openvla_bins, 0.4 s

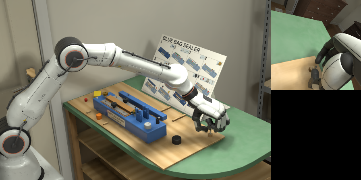R 304 172 1722, 7 90 44, 99 0 -16, 6, tips 24 47 155, 25 88 157, 9 62 105, -14 57 94, -30 56 84. Base. Camera 960, -5 -90 -44

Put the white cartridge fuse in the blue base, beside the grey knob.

128 131 129 128 128 128 11 128 128 128 128 128 128 128 128 128 128 128 128 128 128 128 128 128 128
